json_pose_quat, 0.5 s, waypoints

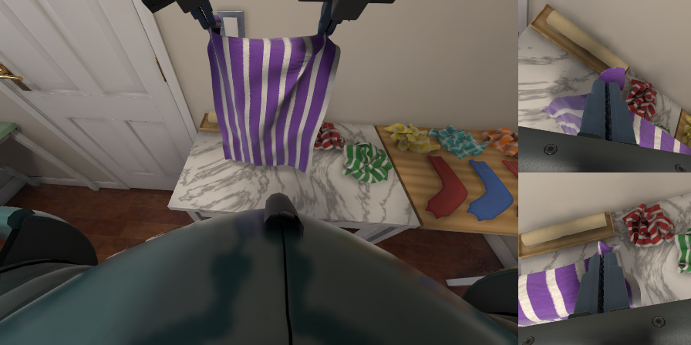R 460 -66 1291, 70 0 -71, 0 -100 0, 2. L 462 133 1295, 71 -1 -70, 29 -91 31, 2. Base. Head 6 54. Camera 97 8 1376, 58 6 -81, 10 -100 0
{"right": {"position": [0.460, -0.066, 1.291], "rotation": [0.000, 0.925, 0.000, 0.380], "gripper": 0.002}, "left": {"position": [0.462, 0.133, 1.295], "rotation": [0.089, 0.901, 0.198, 0.376], "gripper": 0.002}, "base": [0.000, 0.000, 0.000], "head": [0.099, 0.950]}

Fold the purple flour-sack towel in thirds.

{"right": {"position": [0.464, -0.067, 1.288], "rotation": [0.000, 0.927, -0.001, 0.376], "gripper": 0.003}, "left": {"position": [0.467, 0.132, 1.293], "rotation": [0.087, 0.904, 0.197, 0.369], "gripper": 0.003}, "base": [-0.008, 0.032, 0.002], "head": [0.099, 0.949]}
